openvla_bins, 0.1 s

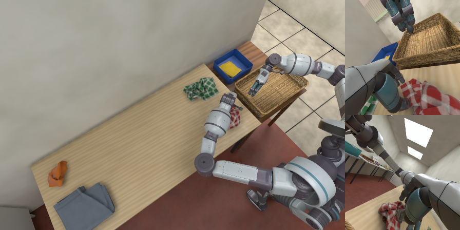R 566 -155 1505, -34 76 56, -55 32 -77, 27, tips 21 34 153, 30 81 154, 6 82 154. L 429 -81 1630, 3 44 90, -40 83 -39, 47, tips 21 -24 153, 30 -92 155, 6 -92 154. Base. Camera 1500, -4 -43 -90

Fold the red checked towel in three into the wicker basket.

128 128 128 128 128 128 58 128 128 128 128 128 128 128 128 128 128 129 130 128 128 128 93 128 126 128 128 129 128 128 128 128 128 128 128
